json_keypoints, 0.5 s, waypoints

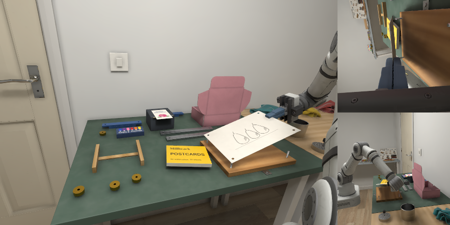R 422 -315 136, 14 94 -32, -5 -32 -95, 0. Camera 28 328 376, 84 -41 -35, -43 -90 4
{"arm": {"points": [404.4, -427.1, 174.6, 422.0, -311.7, 145.3, 421.1, -318.2, 126.2]}}

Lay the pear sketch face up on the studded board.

{"arm": {"points": [406.6, -427.2, 166.6, 424.4, -311.7, 137.4, 423.6, -318.1, 118.5]}}
